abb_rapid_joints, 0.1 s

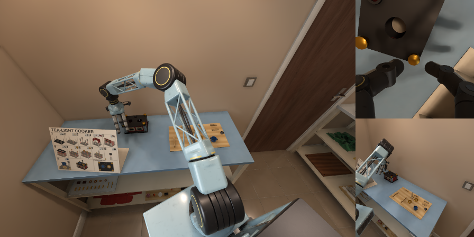R joints 11 61 50 74 -47 66 -132, 850 209 1027, -1 0 -100, -99 10 0, 33, tips 0 -30 176, 30 124 157, 0 27 178, -30 119 162. Torso joints 604. Base. Camera 13 165 1759, 63 -33 -70, -46 -89 0
MoveAbsJ [11.3,60.9,49.7,73.6,-46.7,66.5,-132.1], vmax, fine, tool0;
g_MoveTo 32.9;
Set_thumb [0.0,-29.5,175.5];
Set_index [30.3,124.5,157.2];
Set_middle [0.0,26.7,177.6];
Set_ring [-30.3,118.7,162.2];
Set_torso [604.5];
Set_base [0.0,0.0,0.0];

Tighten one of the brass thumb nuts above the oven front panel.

MoveAbsJ [11.3,60.7,49.6,73.8,-46.7,66.3,-131.8], vmax, fine, tool0;
g_MoveTo 33.5;
Set_thumb [0.0,-30.2,175.8];
Set_index [30.3,124.8,157.1];
Set_middle [0.0,27.7,177.8];
Set_ring [-30.3,121.7,159.2];
Set_base [0.1,0.0,0.0];
